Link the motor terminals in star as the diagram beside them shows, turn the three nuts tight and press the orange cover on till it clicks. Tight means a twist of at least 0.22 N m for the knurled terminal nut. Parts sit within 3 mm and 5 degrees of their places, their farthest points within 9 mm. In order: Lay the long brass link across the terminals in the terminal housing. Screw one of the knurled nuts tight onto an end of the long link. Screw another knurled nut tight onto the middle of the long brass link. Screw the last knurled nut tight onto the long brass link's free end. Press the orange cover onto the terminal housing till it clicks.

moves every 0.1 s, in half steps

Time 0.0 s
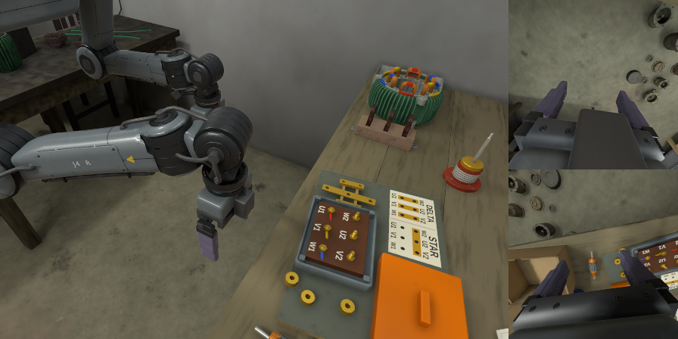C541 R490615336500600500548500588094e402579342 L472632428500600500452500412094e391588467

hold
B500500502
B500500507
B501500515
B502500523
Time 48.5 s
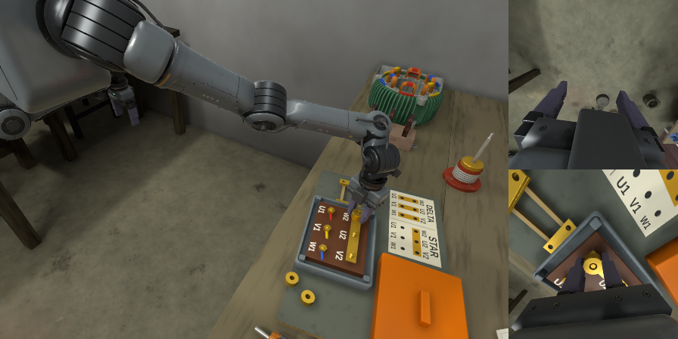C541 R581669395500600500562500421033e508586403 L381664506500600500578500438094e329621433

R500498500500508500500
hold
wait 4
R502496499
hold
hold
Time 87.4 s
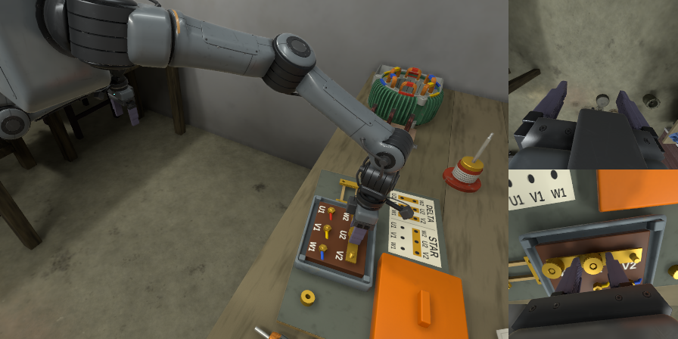C541 R575669378500600500470500405044e518560406 L381664506500600500578500438094e329620433

R499498498500496500500e513458488
R500490500500476500500
R498480499500452500500
R488472489500424500500
R480470475498402501500
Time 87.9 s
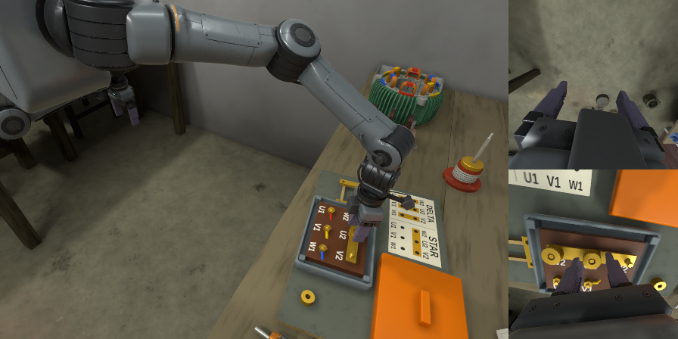C541 R574665377500600500506500400044e519556407 L381664506500600500578500438094e329620433

R468480464500396500500
R460494458501400502500
R456500451501398502500e488530508
R455500449500392500500e489532504
R453500448500390500500e484542503
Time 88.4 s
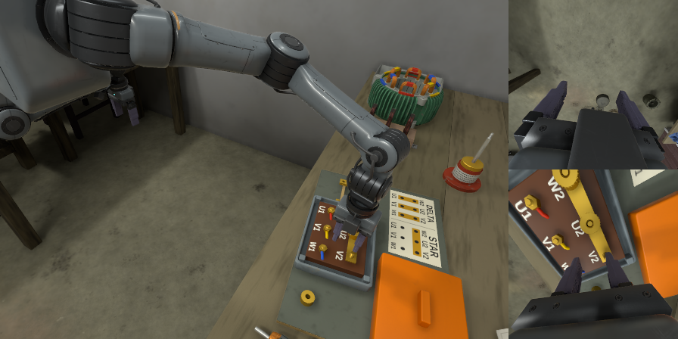C541 R564662366500600500581500442044e515564412 L381664506500600500578500438094e329620433

R451502448501390502500e484546496
R452500446501388502500
R454500445500388500500
R453500450500392500500
R454500453501398502500e497520482
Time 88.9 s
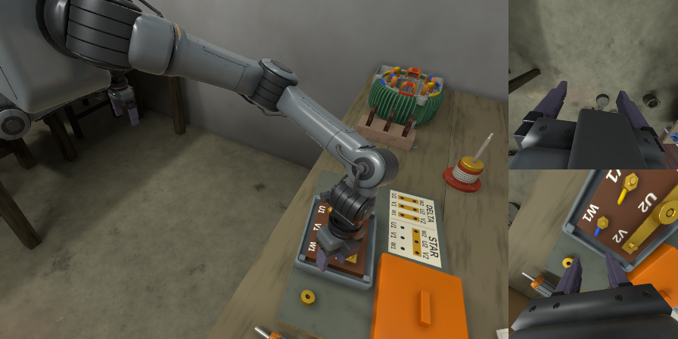C541 R550662350500600500586500551044e511577409 L381664506500600500578500438094e329621433

R458500452501402502500e509496481
R461502454500404500500e515486481
R461508455500402500500e513490481
R469522466498396501500e518480478
R480534475498398501500e517480480
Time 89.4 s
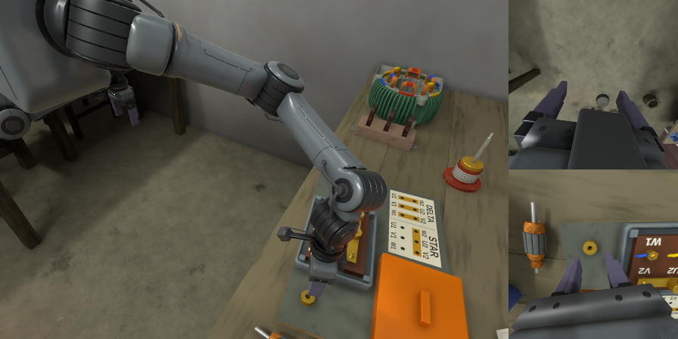C541 R539664338500600500508500600044e514574403 L381664506500600500578500438094e329620433

R491530490501420502500e503502489
R497520497498444501500e479544498
R500512500498466501500e463566503
R499508504501486502500e475544499
hold
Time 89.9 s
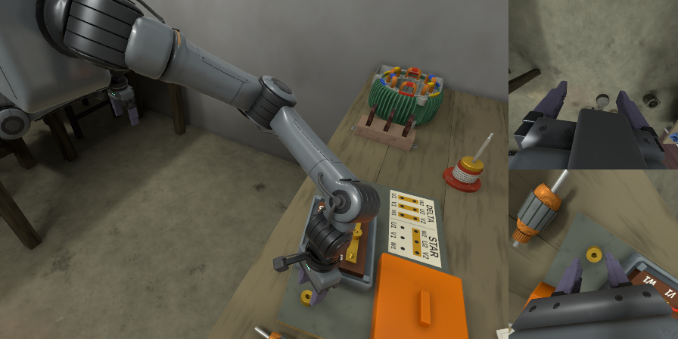C541 R538670337500600499461501592044e510583402 L381664506500600500578500438094e329620433

R502498499
hold
R500508500
R502522501
R501530502
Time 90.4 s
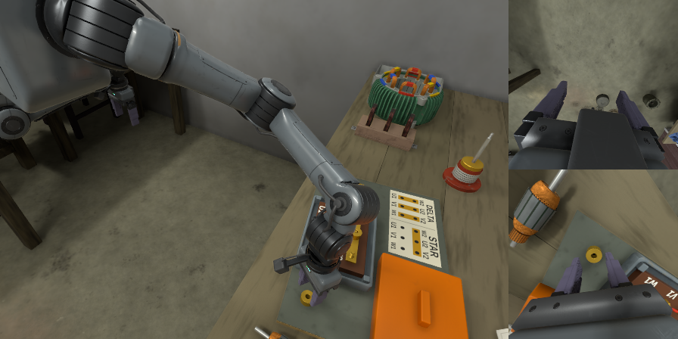C541 R538672337500600500461500592044e509584401 L381664506500600500578500438094e329620433

R501532502
R500530500
R500526500
R500520500499500498482
R500512500
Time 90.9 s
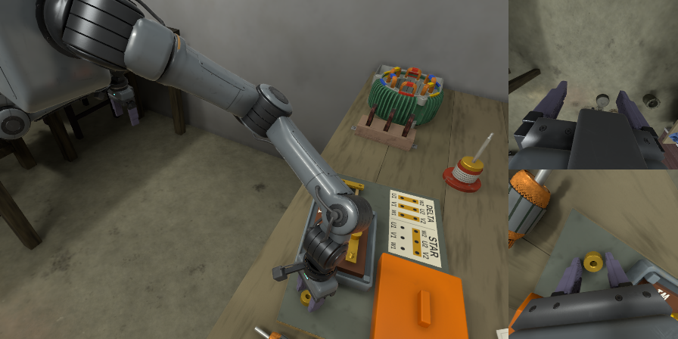C541 R538680337500600500461500592044e508587400 L381664506500600500578500438094e329620433

R500504500
hold
hold
hold
hold
R500500500500498500494
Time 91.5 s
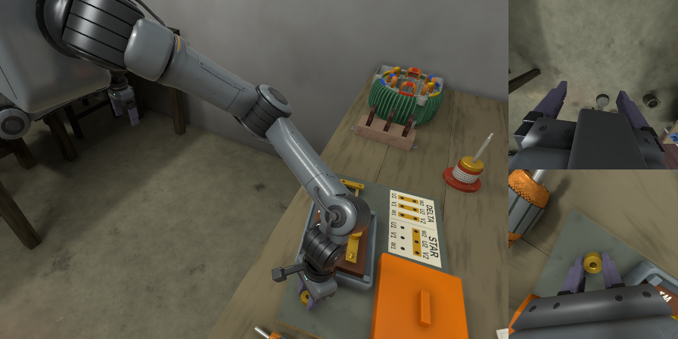C541 R538680337500600499461501592032e508587400 L381664506500600500578500438094e329620433

hold
hold
R504488499495478491500
R506478494490454482500e437564532
R505478496486444483500e383620507
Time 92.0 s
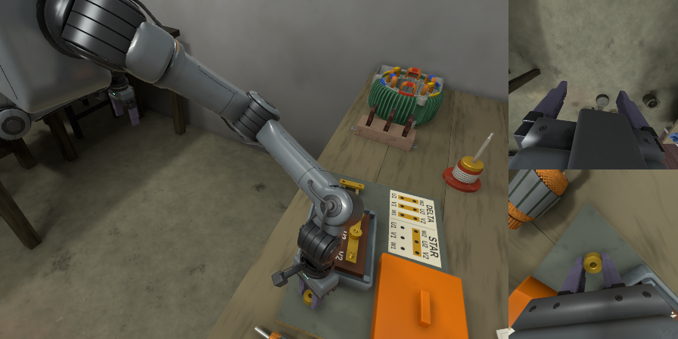C541 R539677336509599495441509580032e502593404 L382664506500600500578500438094e329621433

R500484500486442488500e363628469
R501486502488442489500e370604446
R504484501489440493500e382582423
R502484501489436499500e395562396
R498484501489432504500e408544392
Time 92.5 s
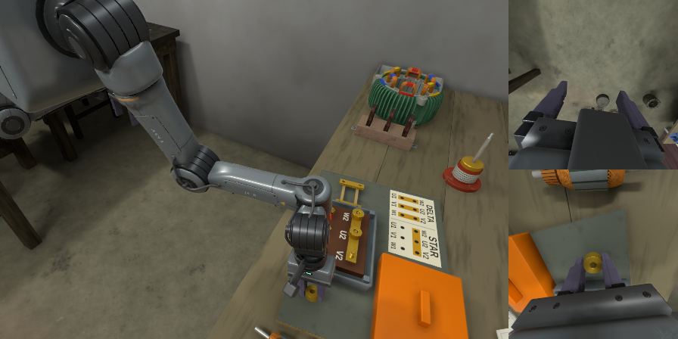C541 R540672337518598491408520533032e468620386 L381664506500600500578500438094e329620433

R498482501487424506500e419526408
R500476500485410507500e425516433
R500474500483402507500e434510464
R500474500483406507500e449508491
R502474501483410505500e463504509
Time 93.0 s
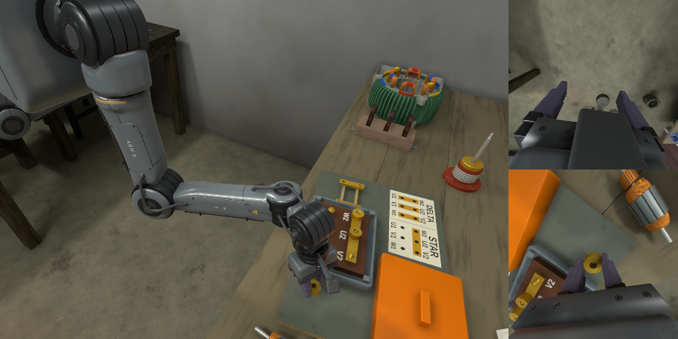C541 R540666337518598492415511449032e450624370 L381664506500600500578500438094e329621433

R505476503485414505500e477504522
R507480504485418505500e494502527
R514482510485418505500e513500529
R530484524487414504500e537496526
R547488538487408506500e560492519
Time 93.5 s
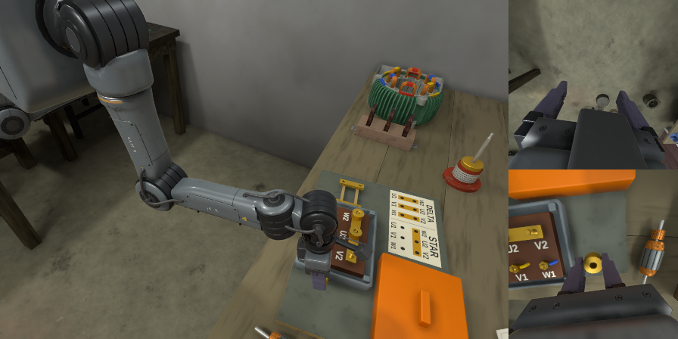C541 R543661340519598493471498404032e451624376 L381664506500600500578500438094e329620433

R566492553487410504500e576488504
R580498563489416505500e587480492
R582500569498444513500e602470492
R577500566504476520500e612458497
R558498553505492524500e601456501
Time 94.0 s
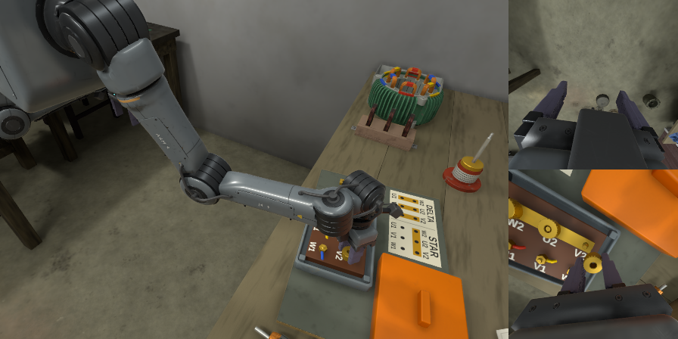C541 R565661358509600498532495405032e476617375 L381664506500600500578500438094e329620433

R536498535505498524500e578458501
R516500518502500514500e542476500
hold
hold
hold
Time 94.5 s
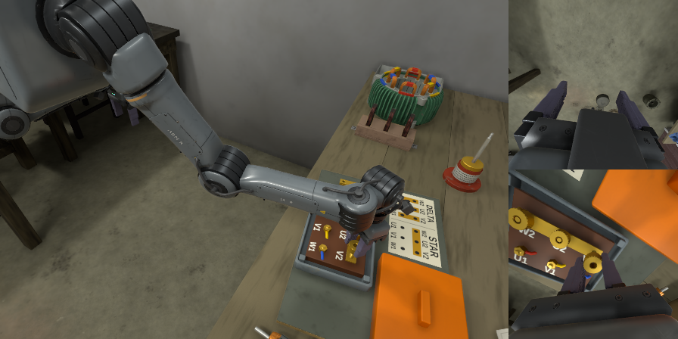C541 R568661361500600499533499406032e486611375 L381664506500600500578500438094e329620433

R501506498500502500490
R501514498
R499518498
R500520500e505496484
R500522500
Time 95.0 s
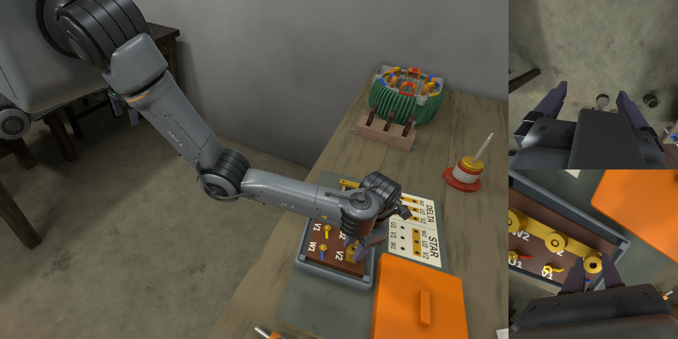C541 R569665361500600499532499405032e487611372 L381664506500600500578500438094e329621433

R502518499500504500500
R500510500502534499500
R500504500502568499500
R500504500500592500500
R500504500500606500500
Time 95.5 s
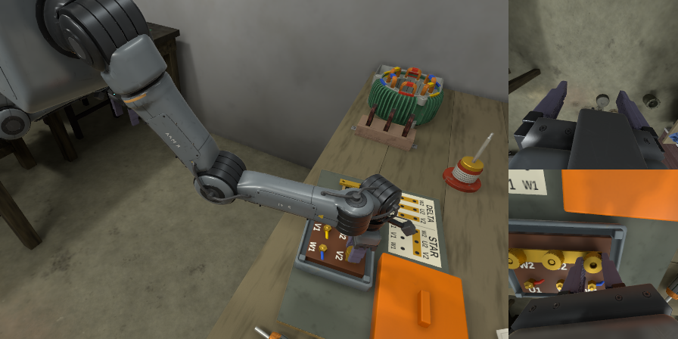C541 R569667361500600500488499401032e484613372 L381664506500600500578500438094e329621433

R499504498500610500500
R499504498500610500500
R499504498499610498500
R499504498499612498500
R499504498500612500500
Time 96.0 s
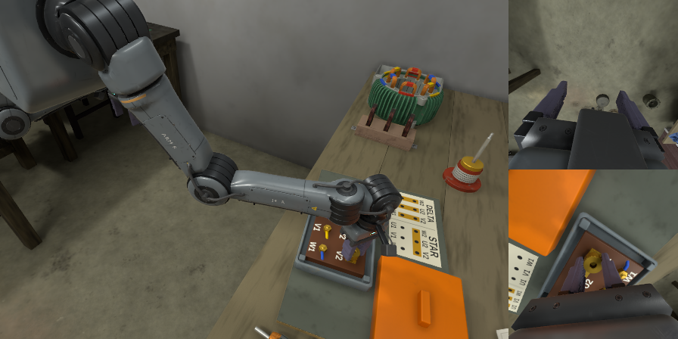C541 R569667361500600500404500471032e480615373 L381664506500600500578500438094e329621433

R499504498500612500500
R499504498499612498500
R499504498499610498500
R499504498499610498500
R499504498499612498500
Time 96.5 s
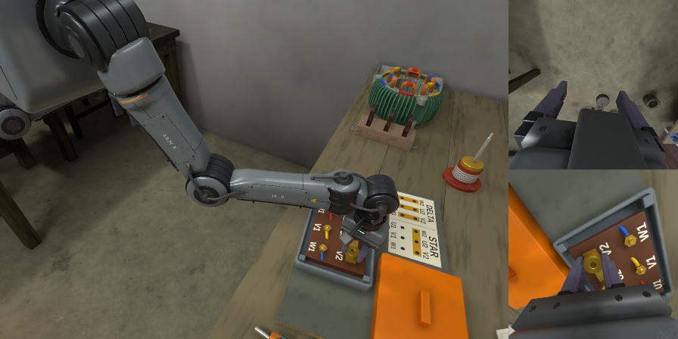C541 R569667361500600500428500569032e479616373 L381664506500600500578500438094e329621433

R499504498499612498500
R499504498499612498500
R498504499500610500500
R498504499500610500500
R498504499500612500500
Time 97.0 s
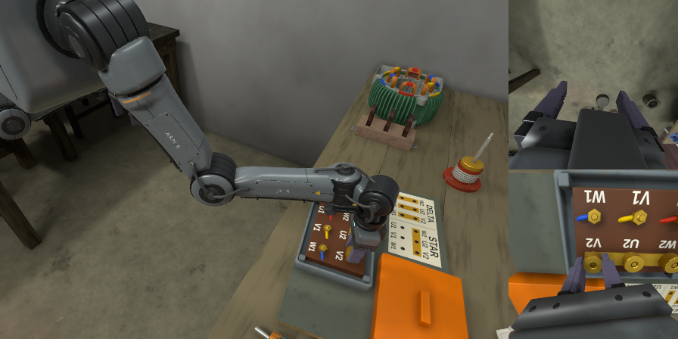C541 R569667361500600500525500597032e481615372 L381664506500600500578500438094e329621433

R498504499498612501500
R498504501498612501500
R500504500500610500500
R500504500500610500500
R499504498500612500500e531480511
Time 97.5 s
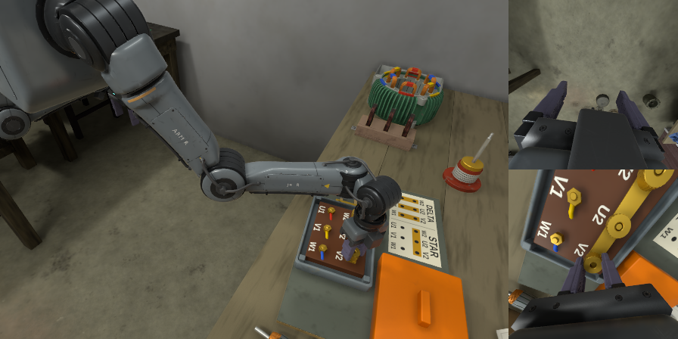C541 R569667361500600500596500526032e486612373 L381664506500600500578500438094e329621433

R499504498500612500500e527482513
R500504500500612500500e513492509
R500504500500612500500e504498505
R500504500500610500500e501500504
R499502498500610500500e501500502
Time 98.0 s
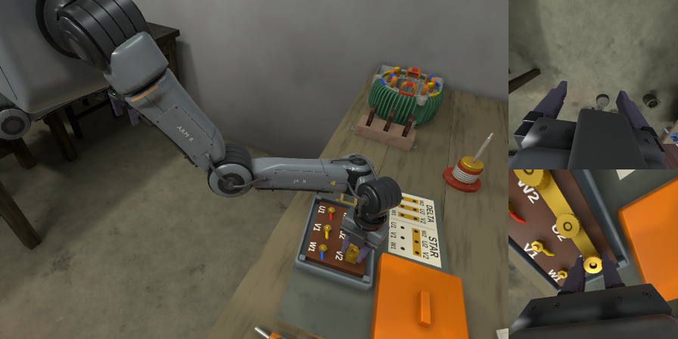C541 R569667361500600500570500429032e490609374 L381664506500600500578500438094e329621433

R499502498500610500500e501500502
R499500498500612500500e498500501
R499500498500610500500e500500500
R499500498500598500500e500500500
R499498498500584500500e500500500
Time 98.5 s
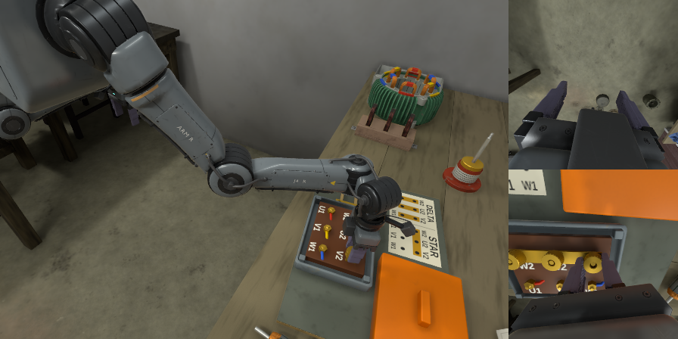C541 R569667361500600500479500402032e490609374 L381664506500600500578500438094e329621433

R499498498500550500500
hold
hold
R499498498500502500510
hold
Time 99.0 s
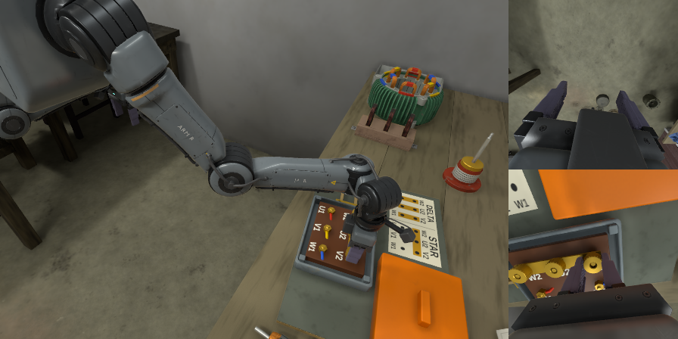C541 R569667361500600500465500406032e490609375 L381664506500600500578500438094e329620433

hold
hold
hold
R500500500
R501502502500494500500
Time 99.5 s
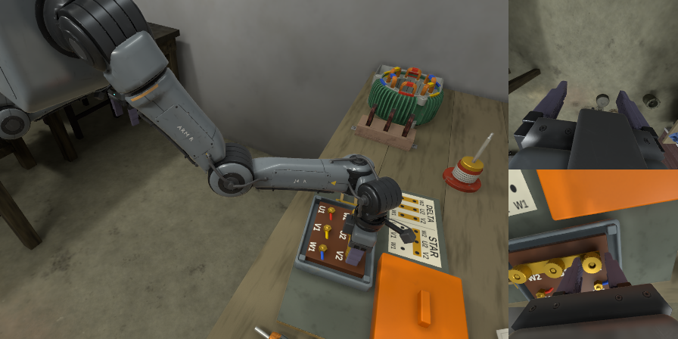C541 R569667361500600500466500406042e490609374 L381664506500600500578500438094e329620433

R501502502500464500500
R499500502500432500500
R498500501500408500500
R500500500500396500500
R500500500500392500500
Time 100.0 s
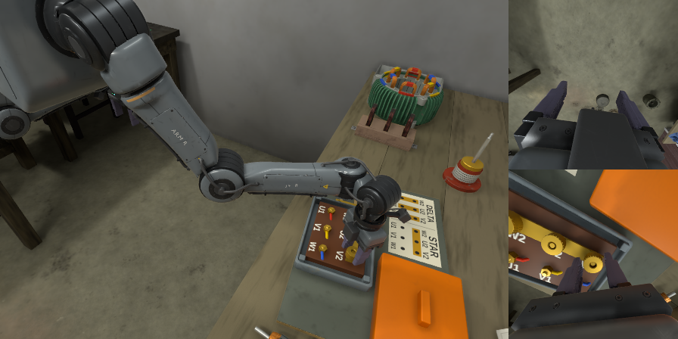C541 R569667361500600499531500405042e485612373 L381664506500600500578500438094e329620433

R500500500500392500500
R500500500500392500500
R500500500500392500500
R500500500500392500500
R500500500500392500500
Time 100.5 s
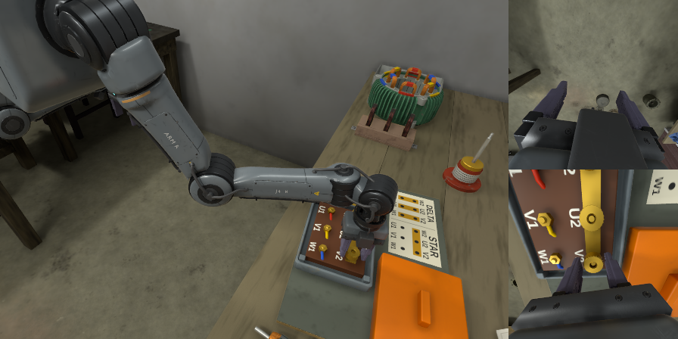C541 R568667361500600499598500480042e480615372 L381664506500600500578500438094e329620433

R500502500501390502500
R500500500501390502500
R500500500502392499500
R500500500502392499500
R500500500500390500500
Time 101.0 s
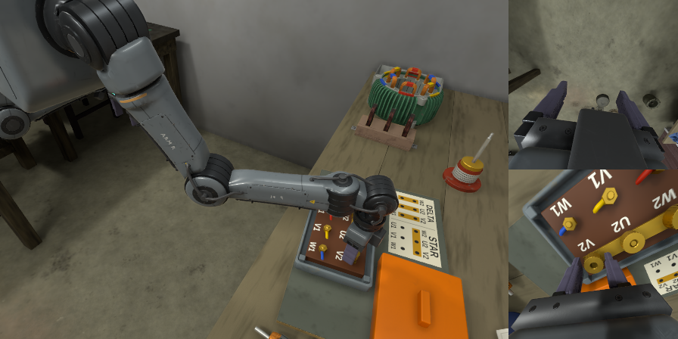C541 R568667361500600500557500582042e479616373 L381664506500600500578500438094e329620433

R500500500500390500500
R501500502500392500500
R501500502500392500500
R500500500500390500500
R500500500500390500500
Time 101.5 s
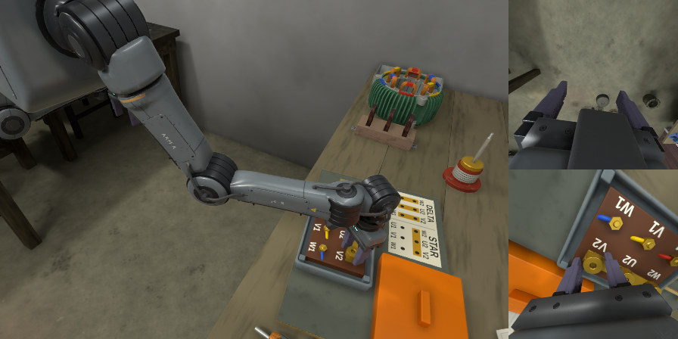C541 R568667361500600500456500590042e480615373 L381664506500600500578500438094e329620433

R500500500498392501500e523488493
R502500499498392501500
R502498499501392502500
R500498500501392502500
R498500501500392500500
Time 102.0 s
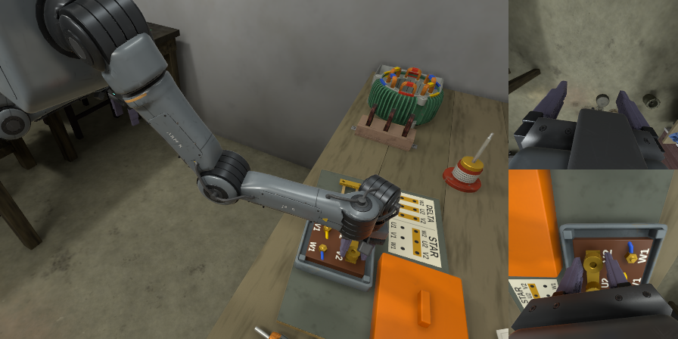C541 R569667361500600499401500517042e486611370 L381664506500600500578500438094e329621433

R500500500500390500500e519486488
R500500500501390502500e510492493
R500500500501392502500e502498499
R498500501500392500500e500500500
R500500500500390500500e500500500
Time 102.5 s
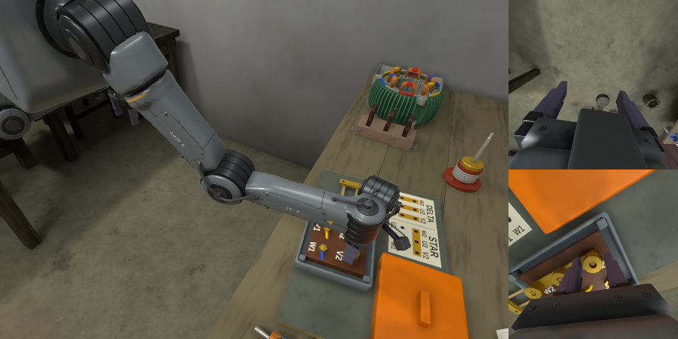C541 R568667361500600499436500423042e489609369 L381664506500600500578500438094e329620433

R502500499500390500500e500500500
R500500500500392500500e500500500
R500500500500402500500e500500500
R500500500500418500460
R500500500500452500460e503496497
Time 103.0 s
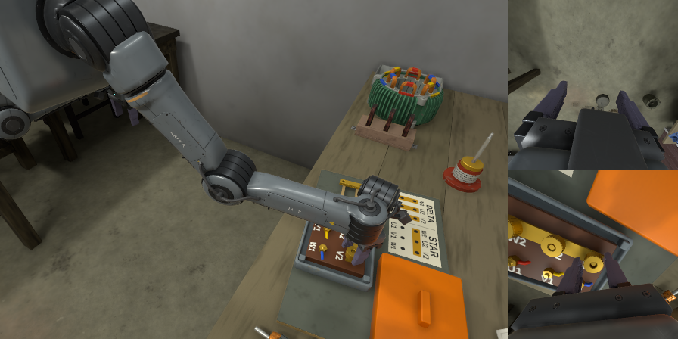C541 R568667361500600500526500403042e490609368 L381664506500600500578500438094e329621433

R500500500500484500460
hold
R500500500
R502498499500502500468
R502498499500508500500
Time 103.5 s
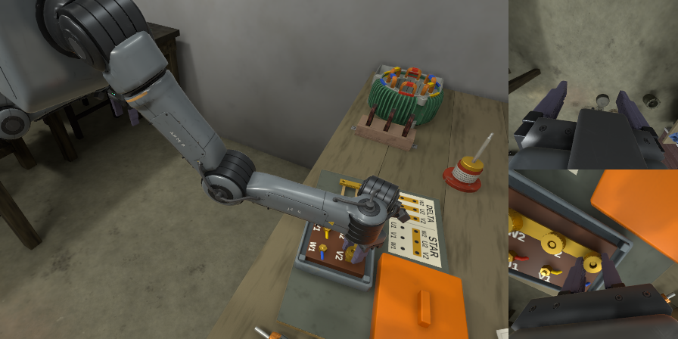C541 R568667361500600499532499405031e489609368 L381664506500600500578500438094e329620433

R502500499500536500500
R502500499500570500500
R502500499500594500500
R502500499500606500500
R502500499500610500500
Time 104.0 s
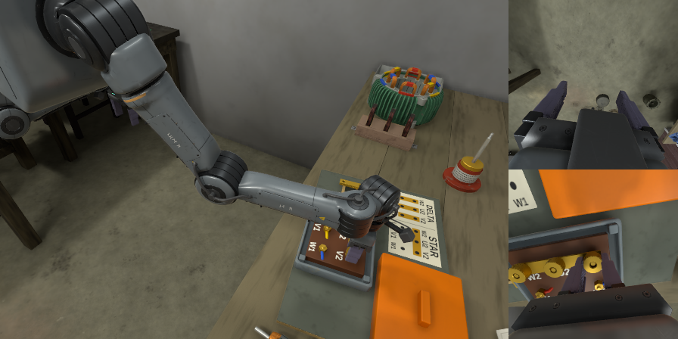C541 R568668361500600500456499410031e485612371 L381664506500600500578500438094e329620433

R502500499500612500500
R502500499499612498500
R501500498499612498500
R501500498499612498500
R501500498499610498500
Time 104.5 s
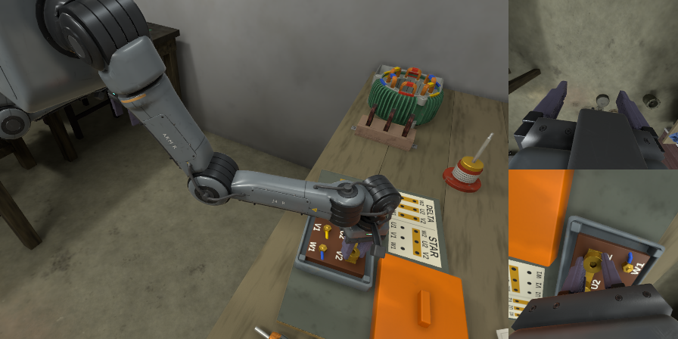C541 R569668362499600500400499496031e481615373 L381664506500600500578500438094e329620433

R499500498499610498500
R499500498499612498500
R499500498499612498500
R499500498499612498500
R498500499500610500500
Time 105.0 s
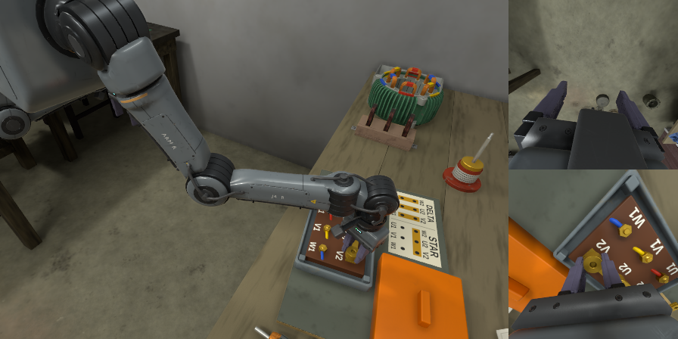C541 R569668361500600500450500586031e479615373 L381664506500600500578500438094e329620433

R498500499500610500500
R498500499498612501500
R498500499498612501500
R498500499500612500500
R498500499500610500500
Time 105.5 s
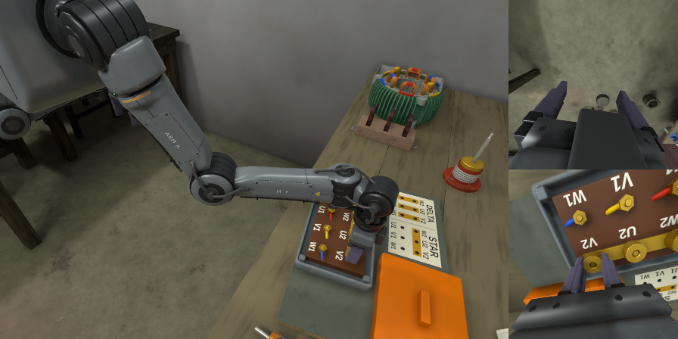C541 R569668361500600500552500585031e481615373 L381664506500600500578500438094e329620433

R498500501498610501500
R498500501500612500500
R498500501500610500500e526484504
R498500501500610500500
R498500501500612500500
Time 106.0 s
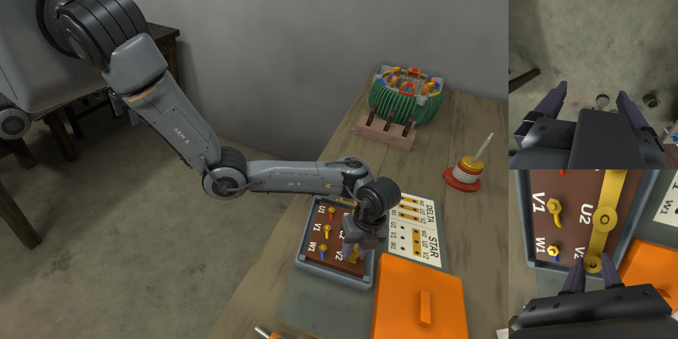C541 R569668361500600500600500506031e487611374 L381664506500600500578500438094e329620433

R498500501500612500500e523486508
R500500500500610500500e511494503
R501500502500610500500e502498499
R500500500500612500500e498500499
R500500500500612500500e500500500
